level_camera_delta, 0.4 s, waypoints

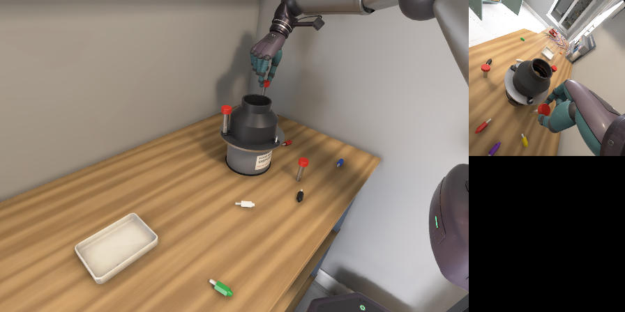R 118 264 769, 0 100 1, -64 0 -77, 12, tips 15 28 124, 15 64 125, 6 45 62, -10 42 56, -22 42 51. Base. Camera 483, 5 58 81, 100 -8 0

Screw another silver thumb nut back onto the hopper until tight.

R484492456499451499488t501517495i502483495m500500500r500499501l501499501 B500500500
